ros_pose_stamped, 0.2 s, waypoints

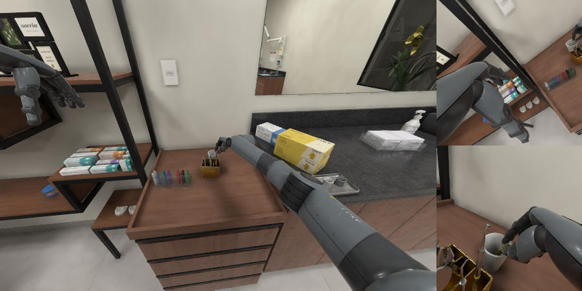R 848 -89 882, 21 45 -87, 95 13 29, 0, tips 16 39 123, 24 55 125, 6 45 63, -14 43 57. L 518 331 1251, 0 0 -100, -100 0 0, 96, tips 17 13 122, 29 -106 123, 6 -107 125, -18 -107 121. Camera 139 -10 1361, 85 -10 -52, -11 -99 0
right_pose: {position: {x: 0.8479, y: -0.0887, z: 0.8822}, orientation: {x: -0.610, y: -0.750, z: -0.248, w: 0.063}}
right_gripper: {position: 0.0000}
right_thumb: {thumb_x: 0.0161, thumb_y: 0.0394, thumb_z: 0.1231}
right_index: {index_x: 0.0242, index_y: 0.0547, index_z: 0.1250}
right_middle: {middle_x: 0.0056, middle_y: 0.0448, middle_z: 0.0633}
right_ring: {ring_x: -0.0136, ring_y: 0.0429, ring_z: 0.0568}
left_pose: {position: {x: 0.5185, y: 0.3306, z: 1.2513}, orientation: {x: 0.707, y: -0.707, z: 0.000, w: 0.000}}
left_gripper: {position: 0.0960}
left_thumb: {thumb_x: 0.0169, thumb_y: 0.0127, thumb_z: 0.1219}
left_index: {index_x: 0.0291, index_y: -0.1060, index_z: 0.1235}
left_middle: {middle_x: 0.0056, middle_y: -0.1069, middle_z: 0.1246}
left_ring: {ring_x: -0.0180, ring_y: -0.1070, ring_z: 0.1210}

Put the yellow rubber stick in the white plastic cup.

right_pose: {position: {x: 0.8479, y: -0.0885, z: 0.8802}, orientation: {x: -0.610, y: -0.750, z: -0.247, w: 0.063}}
right_gripper: {position: 0.0011}
right_thumb: {thumb_x: 0.0161, thumb_y: 0.0323, thumb_z: 0.1241}
right_index: {index_x: 0.0242, index_y: 0.0597, index_z: 0.1250}
right_middle: {middle_x: 0.0056, middle_y: 0.0448, middle_z: 0.0654}
right_ring: {ring_x: -0.0136, ring_y: 0.0419, ring_z: 0.0578}
left_pose: {position: {x: 0.5188, y: 0.3309, z: 1.2511}, orientation: {x: 0.707, y: -0.707, z: 0.000, w: 0.000}}
